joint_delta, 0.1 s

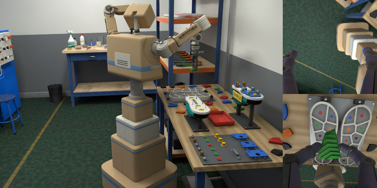R joints 129 29 -119 107 -72 28 -72, 387 -237 212, 0 0 -100, -56 -83 0, 33, tips 0 -25 146, 0 25 146. L joints -3 146 30 109 -82 59 -138, 288 376 383, 0 -1 -100, 0 -100 1, 126, tips 0 75 146, 0 -74 147. Torso joints 487. Base. Camera -1216 -1542 649, 60 74 -30, 77 -64 -2

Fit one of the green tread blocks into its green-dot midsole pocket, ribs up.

R500504499502501498499485t500509497i500488497 L499503503500500501503500 B512522527
